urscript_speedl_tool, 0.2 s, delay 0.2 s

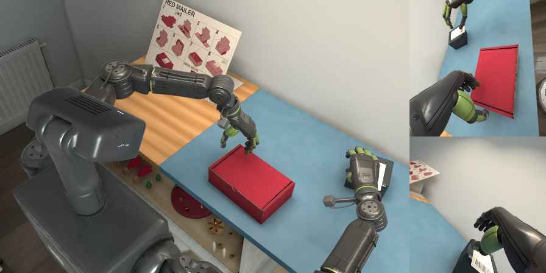R 430 889 753, 10 67 73, 10 -74 66, 29, tips 15 25 124, 21 69 125, 4 69 126, -12 70 121, -27 72 109. L 95 895 826, -25 97 3, -97 -25 7, 61, tips 15 -9 124, 21 -85 125, 4 -85 126, -13 -85 121, -27 -87 109. Base. Camera 1893, 0 72 70, 100 0 0

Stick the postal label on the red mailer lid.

speedl(in_tool([-0.129, -0.142, 0.002, -0.39, -0.28, 0.20]), a=5) # right
rq_move(177) # right
set_thumb([0.000, 0.000, 0.000]) # right
set_index([0.000, 0.000, 0.000]) # right
set_middle([0.000, 0.000, 0.000]) # right
set_ring([0.000, 0.000, 0.000]) # right
set_little([0.000, 0.000, 0.000]) # right
speedl(in_tool([-0.043, 0.016, -0.011, -0.07, -0.07, 0.35]), a=5) # left
rq_move(93) # left
set_thumb([0.000, 0.000, 0.000]) # left
set_index([0.000, 0.000, 0.000]) # left
set_middle([0.000, 0.000, 0.000]) # left
set_ring([0.000, 0.000, 0.000]) # left
set_little([0.000, 0.000, 0.000]) # left
set_base([0.000, 0.000, 0.00])
